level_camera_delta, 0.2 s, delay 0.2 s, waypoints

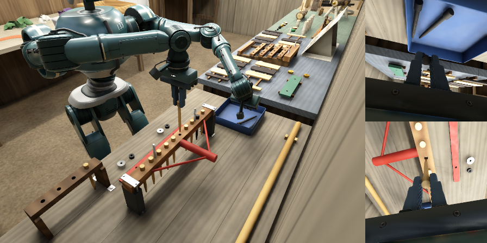R -14 418 643, 1 100 0, -82 1 57, 14. L 289 583 857, 37 76 53, -82 1 57, 14. Base. Camera 702, 0 61 79, 100 1 0

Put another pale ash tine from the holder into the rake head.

R500541499499500501486 L499545497500500500486 B500501500
